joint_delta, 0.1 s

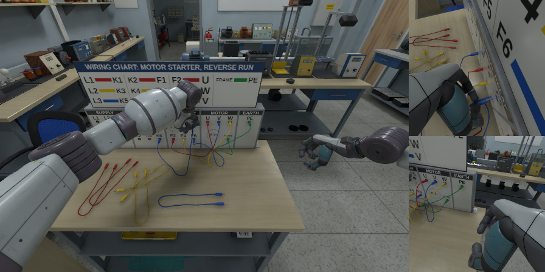R joints 85 82 -85 112 -105 34 -133, 641 -391 1019, 3 42 -91, 100 -8 0, 12, tips 24 35 133, 26 81 135, 8 54 93. L joints 86 20 -70 68 54 -91 149, 899 59 993, 34 -48 -81, 9 -84 53, 0, tips 24 -43 133, 27 -69 136, 9 -56 78. Torso joints 531. Base. Head 0 38. Camera 161 0 1520, 79 0 -62, 0 -100 0

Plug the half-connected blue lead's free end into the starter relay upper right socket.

R500500500500500500500501i500500500m500500500 L503497500489502506481500t501492497i501508496m500500500 B500500500
